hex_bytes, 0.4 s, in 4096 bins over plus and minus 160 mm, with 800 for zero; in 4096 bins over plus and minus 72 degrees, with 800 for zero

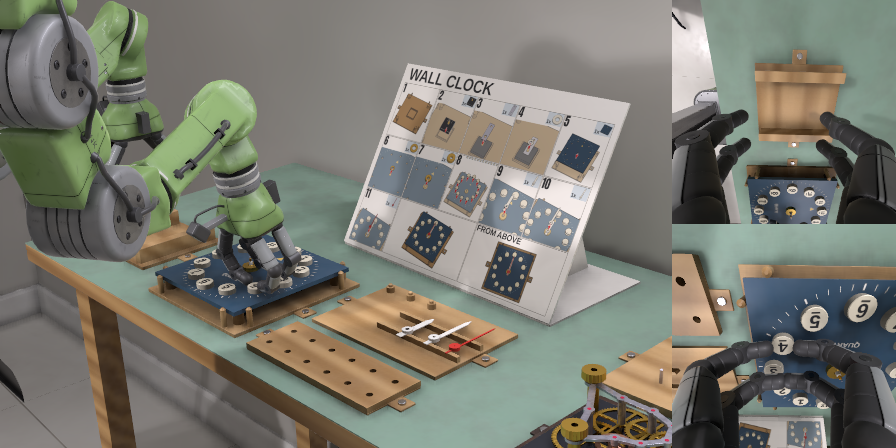R -129 557 1275, 14 98 13, -68 0 74, 18, tips 18 -17 130, 18 17 130, -18 6 126, -18 -6 126. L -342 493 1520, 0 100 0, 76 0 65, 80, tips 18 48 147, 18 -48 147, -18 -48 146, -18 48 146. Base. Camera 588, -2 35 94, 100 6 0

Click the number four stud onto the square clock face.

8187F78357FB7F9808FAA80380E7FB8007E37E38007E77E980081C7EB7FF7FB7FD8008008005D6800800800800800800800800800800800800800800800
